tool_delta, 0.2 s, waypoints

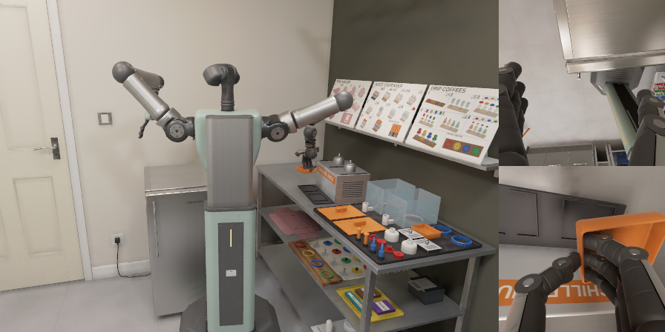R 369 578 1990, 9 98 17, -40 -12 91, 0, tips 0 -8 144, 23 7 146, 0 6 146, -23 6 146. L -534 368 1937, 0 100 0, 99 0 11, 126, tips 0 76 145, 23 -74 147, 0 -74 147, -23 -74 147. Base. Camera 728, 0 27 96, 100 -1 0

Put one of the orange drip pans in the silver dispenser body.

R508487528499498517500t500524486i500488494m500485493r500485492 L500500500 B500500500
